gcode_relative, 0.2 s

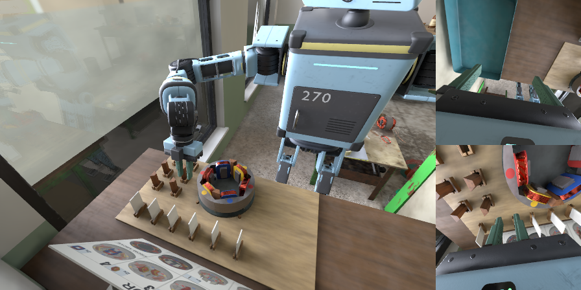R 474 -400 993, 19 0 -98, 0 100 0, 24. L 530 371 1228, 0 0 -100, 0 -100 0, 110. Base. Camera 840 -101 1474, -71 -33 -63, -39 92 -5

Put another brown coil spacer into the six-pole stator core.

T1 G91 G1 X-1.2 Y-36.1 Z-5.6 A-0.1 B6.3 C0.0 S23.9
